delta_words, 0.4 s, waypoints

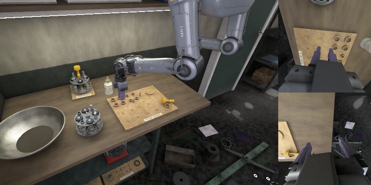R 360 518 1098, 0 100 0, 77 0 64, 94. L -85 568 720, 0 100 0, -41 0 91, 29. Base. Camera 1519, 2 60 80, 100 -4 0

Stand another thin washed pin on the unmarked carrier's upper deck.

R right 0 L right 72 down 46 away 83 ccw 5 B500500500
